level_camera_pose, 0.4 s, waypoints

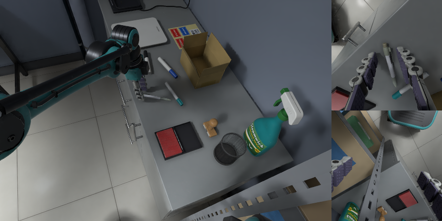R 112 475 -24, 0 100 0, -91 0 41, 116. L -45 666 489, 17 98 -3, 17 0 99, 38. Camera 697, 6 85 52, 100 -7 0
R528619244500600500409500541116 L489666372517598497517500599038

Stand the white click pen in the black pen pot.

L489670372
